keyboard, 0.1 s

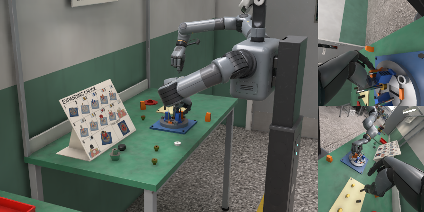R 119 561 2443, 0 100 0, -46 0 -89, 15, tips 17 24 123, 25 69 125, 6 44 75, -13 41 66. L 118 733 2187, -24 85 47, -92 -4 -39, 10, tips 17 -28 123, 25 -64 125, 6 -45 64, -14 -43 56. Base. Camera 813, 0 31 95, 100 0 0

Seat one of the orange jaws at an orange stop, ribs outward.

R> x1 L> x1 thumb -1 3 1 index 0 -3 1
